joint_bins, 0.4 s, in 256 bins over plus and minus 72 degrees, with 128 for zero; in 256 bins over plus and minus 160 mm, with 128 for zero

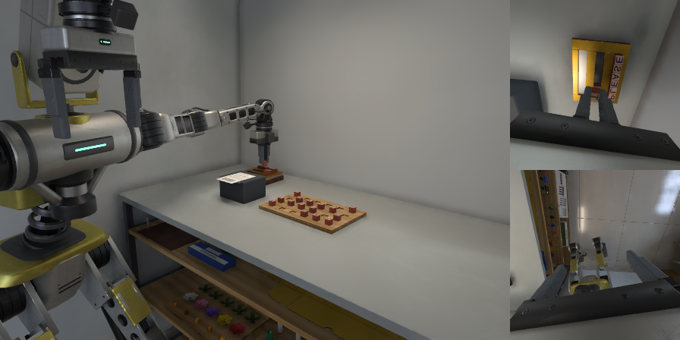R joints 151 36 -107 103 -39 100 -116, 313 -135 337, 0 0 -100, 0 -100 0, 110. L joints 105 105 -89 53 -102 100 103, 150 754 85, 0 0 -100, 41 91 0, 15. Torso joints 290. Base. Camera 724 -478 396, -43 87 -25, 89 45 0

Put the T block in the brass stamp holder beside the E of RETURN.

128 128 128 128 128 128 128 255 127 128 127 122 129 126 134 0 128 128 128 128
